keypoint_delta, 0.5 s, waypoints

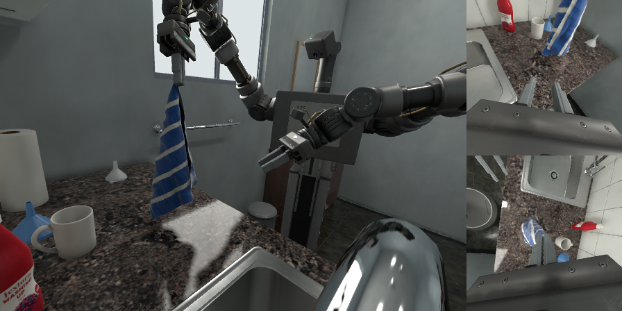R -137 -11 580, 12 92 -37, -32 -32 -89, 2. L 99 192 559, -82 57 -7, -9 0 100, 33. Camera 396, 2 29 96, 100 -7 0

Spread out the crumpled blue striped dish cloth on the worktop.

R508502502499499496501501504 L504504502
